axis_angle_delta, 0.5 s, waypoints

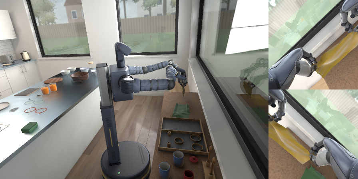R 642 59 174, 14 -3 -99, 97 -22 14, 0, tips 15 43 122, 23 56 124, 6 55 124, -10 43 56, -22 42 51. L 720 248 174, 12 -8 -99, -84 53 -14, 0, tips 16 -43 122, 24 -55 124, 6 -55 124, -10 -43 56, -22 -42 51. Base. Camera -25 -1355 768, 12 92 -37, 99 -15 -7

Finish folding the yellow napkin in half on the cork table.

right position: -0.7 0.3 -5.6; thumb: 0.0 0.5 -0.2; index: -0.1 -0.3 -0.1; middle: 0.0 -0.2 -0.1; ring: 0.0 0.0 0.0; little: 0.1 0.0 0.0
left position: -0.8 0.3 -5.6; thumb: 0.0 -0.5 -0.2; index: -0.1 0.3 -0.1; middle: 0.0 0.3 -0.1; ring: -0.1 0.0 0.1; little: 0.1 0.1 0.1
base: 0.0 0.0 0.0
